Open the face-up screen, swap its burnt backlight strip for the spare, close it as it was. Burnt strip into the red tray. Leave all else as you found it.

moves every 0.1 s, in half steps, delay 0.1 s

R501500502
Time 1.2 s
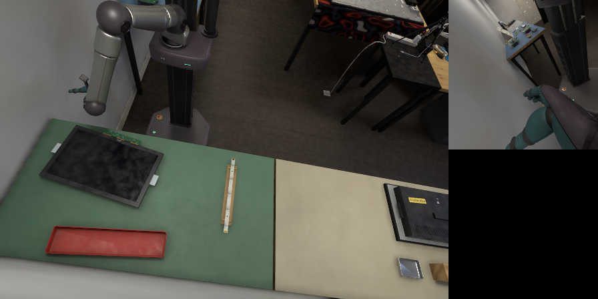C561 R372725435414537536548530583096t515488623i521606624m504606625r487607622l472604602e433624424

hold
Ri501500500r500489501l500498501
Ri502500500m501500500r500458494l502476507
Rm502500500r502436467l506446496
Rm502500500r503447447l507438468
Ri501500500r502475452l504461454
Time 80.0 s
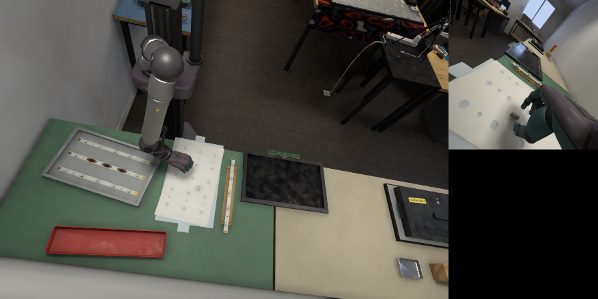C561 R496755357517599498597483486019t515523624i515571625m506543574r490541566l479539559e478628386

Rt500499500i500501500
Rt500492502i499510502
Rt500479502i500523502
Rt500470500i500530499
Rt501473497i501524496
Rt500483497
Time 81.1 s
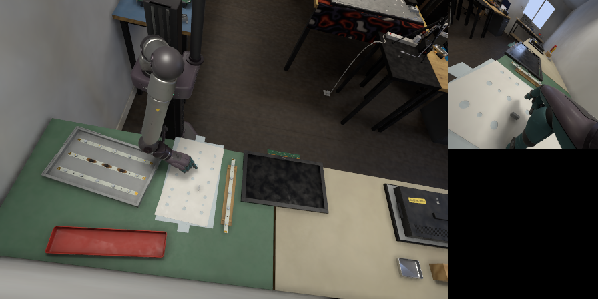C561 R496755357517599498597483486069t515488623i515601625m506543574r490541566l479539559e478628386

R460464512t500515501i500489500
R430442518498506501500t500516499
R407434519497516499500t500513496
R402444516497530499500t500510491i500492489e457456523
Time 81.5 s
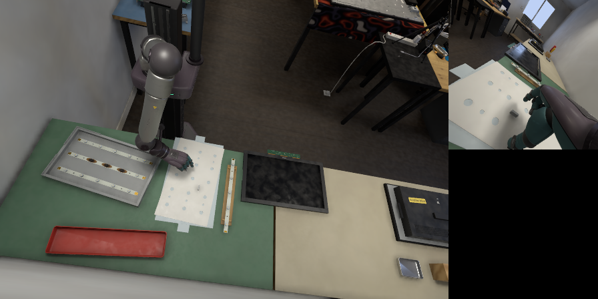C561 R491751358517599497597483485052t515501624i515591626m506543574r490541566l479539559e476625388

R406464509497542499500t501511484i501489482
R416484501497550497500t501511486i501490483
R423496497497554497500t501511491i501491491
R425502496497556497500t501510497i501490498
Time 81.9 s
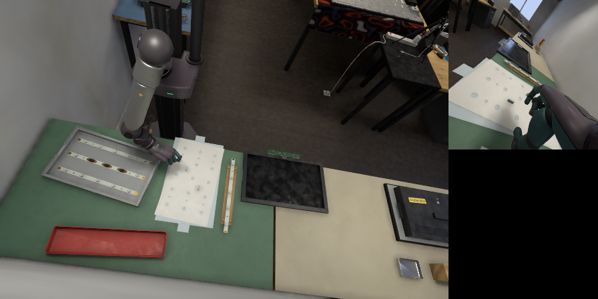C561 R477744360517598493593482468031t516515610i516578610m506543574r490541566l479539559e469619391

R427502495497556499500t500507498i501492498m500500499r500500499
R428504495497556499500t500501500i500496500m500501500r500499500
R428504495497556499500t500499500i500499500m500501500
R428504495497556497500t500499500i500499501m500500501
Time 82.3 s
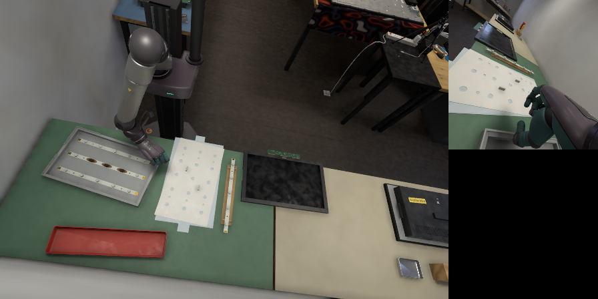C561 R466745358515598487580480443018t517524606i517569607m506544574r490540566l479539559e464618390

R428504495495556498500t500502500i500499500
R428504495495556498500t501512496i502488495m500499498r500501498l500500499e482508491
R428504495496556499500t500502500i500500501m500500499r500501500l500500501
R430504494496556499500t501506498i501494498m500500498r500501499l500500499
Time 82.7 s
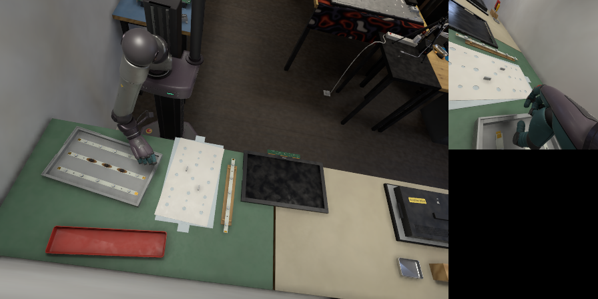C561 R456746357512597481559478423014t517526606i517567607m506544574r490540566l479539559e459619389

R430502494497556499500t500496502i499506503m500500501r500500501l500500501
R430502494497556499500t500497501i499504501
R430502494497556497500
R430504494495556498500
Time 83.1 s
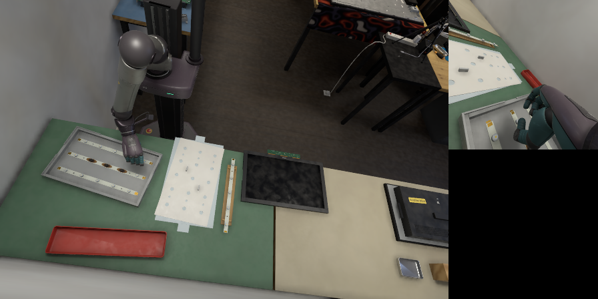C561 R445746355506597477534476409013t517527606i517567607m506543574r490540566l479539559e457620388

R430504494496556499500
R430504492496556499500
R428504495497556499500e506512492
R415506499497554499500
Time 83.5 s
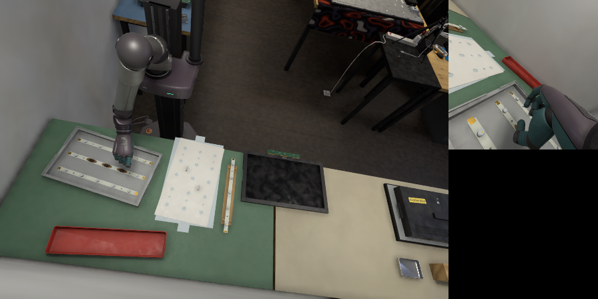C561 R434747354500597474506474404015t517526606i517569608m506543574r490540566l479539560e456621387

R400510504497552499500
R386514513496540499500
R383516521497526499500
R398514524
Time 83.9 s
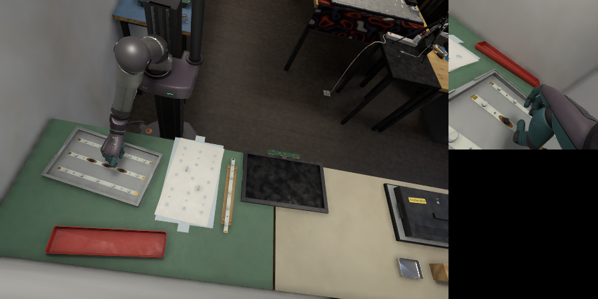C561 R420748354494596473479473406015t517526606i517569608m506543574r490540566l479539560e453624385

R421510523500506500500
R453506516
R476504510
hold
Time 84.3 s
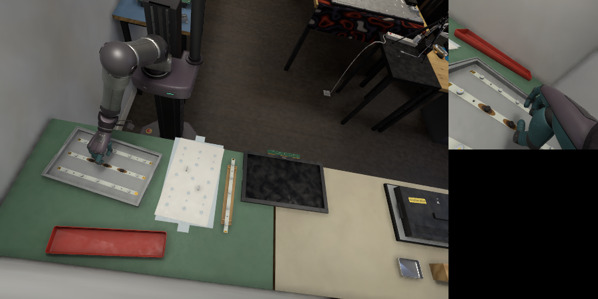C561 R407750357493596473474472407015t517526606i517569608m506543574r490540566l479539560e444627384

hold
hold
hold
R497508499508500497500
R496520495515500495500
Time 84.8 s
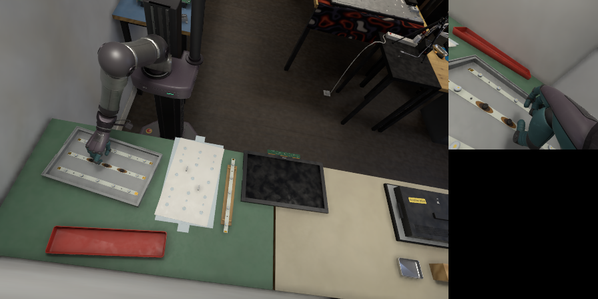C561 R405751357493596473474472407015t517526606i517569608m506543574r490540566l479539560e443628383

R494536489527500493500
R495548487537500490500
R494558487537502490500e497514492
R494562489533502491500
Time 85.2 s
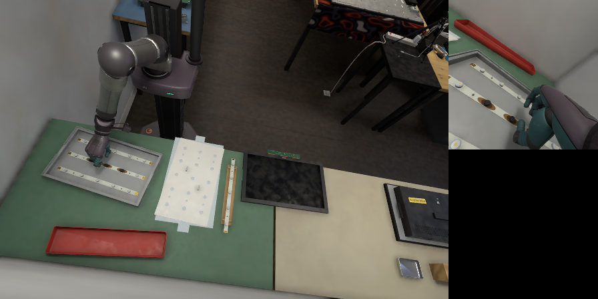C561 R405755356496599484473484405015t517526606i517569608m506543574r490540566l479539560e443628383

R496558493523502494500
R497550497
R498534501
hold
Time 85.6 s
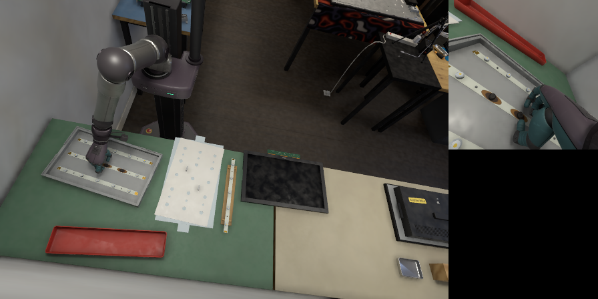C561 R404764355500600499472499404015t517526606i517569608m506543574r490540566l479539560e441632381

hold
Rt500505500i500495500
hold
hold
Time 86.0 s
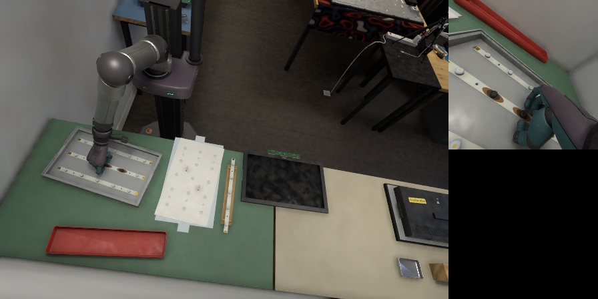C561 R404767355500600500472500404015t517526606i517568607m506543574r490540566l479539560e441634380

Ri500495500
hold
Rt500501500i500495500
Rt500502500i500495500
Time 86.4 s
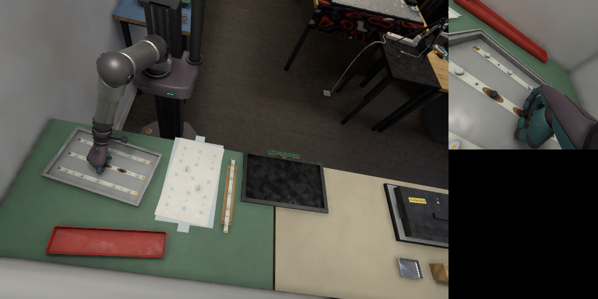C561 R404767355500600500472500404008t517531606i518563607m506543574r490540566l479539560e441634380

Rt500503500
Rt500501500i500495500
Ri500499499
Rt501504497i501495497m500500498r500500498l500500498
Rt501509495i501492495m500500497r500500497
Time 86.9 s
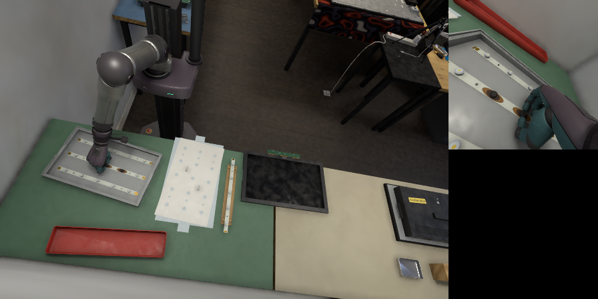C561 R404767355500600500472500404005t517531607i518560608m506543574r490540566l479539560e441634380

Rt501510495i502490495m500500497l501500497
R501500502m500500497r500500497
Rm500500497r500500497l501501497
Rm500500497
Rm500500497r500500497l500500498
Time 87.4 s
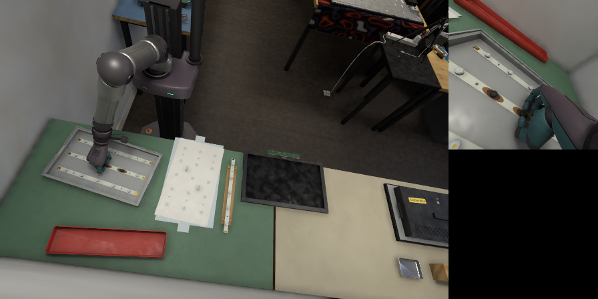C561 R404767355500600500472500404005t517532606i518561607m506543570r490540562l479540556e441634380

Rm500500497r500500497l500500498
hold
R501498502m500500497r500501497l500501498
R501486504
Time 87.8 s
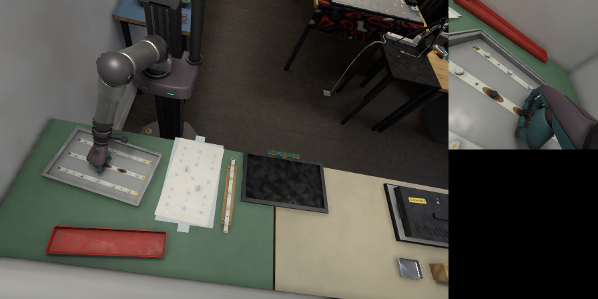C561 R404767355500600500472500404005t517532607i518561608m506543566r490540559l479540553e441634380

R503468503
R503440501m500501499r499501499l500501499
R504418492500498500500
R511418458498496501500
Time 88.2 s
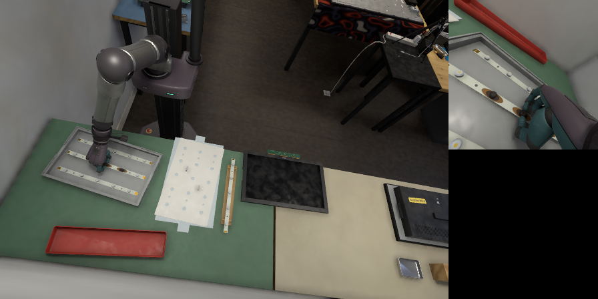C561 R405763355500600500472500404005t517532607i518560608m506544564r490541557l478541552e441630382

R521432419498492501500m500501499r500502499l500500499e517448537
R530456382498490501500e515478514
R537476361498488501500
R540490351498488501500
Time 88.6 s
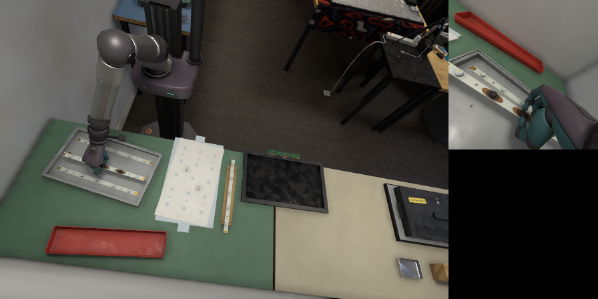C561 R407753346500600499475499403006t517532607i518560608m506545563r490543556l478542551e443621388

R541496347498486501500
R541498347498486501500
R539498349498486501500
R536498363497488499500
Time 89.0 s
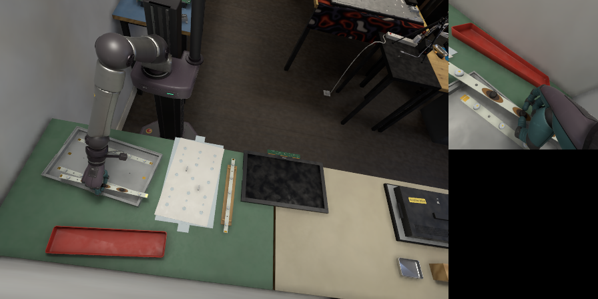C561 R413752323500600499482499402006t517532607i518560608m506545563r490543556l478542551e441624387

R531498380496490499500
R524496390496492499500
R526494385496492501500
R530494371496490501500
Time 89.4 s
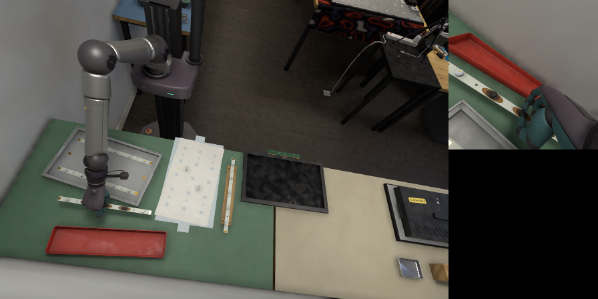C561 R419752303500600498488498401006t517532607i518560608m506545563r490543556l478542551e426632386

R532492364496490499500
R531494369496490499500
R525496394497490499500
R521498419497492499500
